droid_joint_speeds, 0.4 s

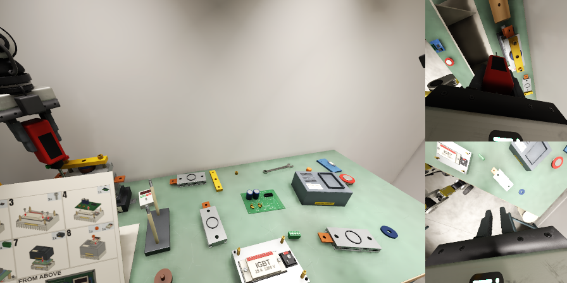R joints 127 57 -103 86 -71 109 -34, 440 -340 376, 0 0 -100, 90 -44 0, 18. L joints 120 77 -97 85 -85 113 -90, 391 488 323, 0 0 -100, 99 -15 0, 42. Torso joints 424. Base. Camera 129 18 523, 85 17 -50, 19 -98 0

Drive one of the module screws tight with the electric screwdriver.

[0.00, 0.00, 0.00, 0.00, 0.00, 0.00, 0.00, 0.84, 0.09, -0.25, -0.04, 0.27, 0.26, -0.02, 0.02, 0.71, 0.001, 0.000, 0.000, 0.000]
